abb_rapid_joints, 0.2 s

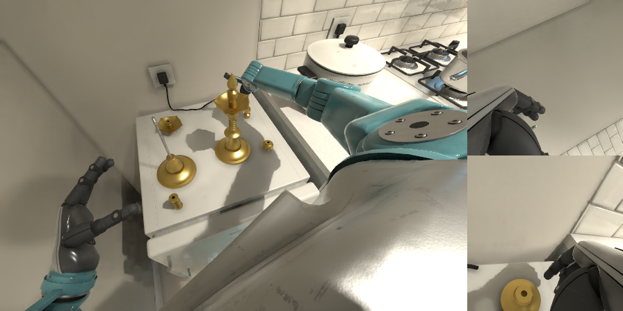R joints 53 51 -52 56 34 -51 84, 597 -556 38, 27 13 -95, 43 -90 0, 47, tips 15 4 124, 15 89 125, 6 43 74. L joints -5 20 -29 130 85 -14 35, 347 -6 278, 0 -94 35, -100 0 0, 96, tips 15 12 123, 21 -106 124, 4 -106 125. Torso joints 363. Base. Head -43 53. Camera 104 -50 561, 44 -40 -80, -68 -74 0
T_ROB_R: MoveAbsJ [52.7,50.6,-51.8,55.6,33.7,-51.4,84.0], vmax, fine, tool0;
T_ROB_R: g_MoveTo 46.8;
T_ROB_R: Set_thumb [15.0,4.1,124.3];
T_ROB_R: Set_index [15.1,88.5,125.1];
T_ROB_R: Set_middle [6.2,43.4,74.2];
T_ROB_L: MoveAbsJ [-5.1,20.4,-29.3,130.3,84.8,-13.5,35.3], vmax, fine, tool0;
T_ROB_L: g_MoveTo 96.0;
T_ROB_L: Set_thumb [15.2,12.0,123.1];
T_ROB_L: Set_index [21.2,-105.7,124.2];
T_ROB_L: Set_middle [4.1,-106.2,125.3];
Set_torso [363.4];
Set_base [0.0,0.0,0.0];
Set_head [-42.6,53.2];

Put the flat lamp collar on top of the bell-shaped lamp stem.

T_ROB_R: MoveAbsJ [54.1,46.2,-52.1,48.6,32.3,-48.6,82.9], vmax, fine, tool0;
T_ROB_R: g_MoveTo 40.2;
T_ROB_R: Set_thumb [15.0,9.1,124.3];
T_ROB_R: Set_index [15.1,82.5,125.1];
T_ROB_R: Set_middle [6.2,43.3,73.6];
T_ROB_L: MoveAbsJ [-5.1,20.4,-29.3,130.4,84.8,-13.5,35.3], vmax, fine, tool0;
Set_base [0.2,0.2,0.0];
Set_head [-42.5,53.2];
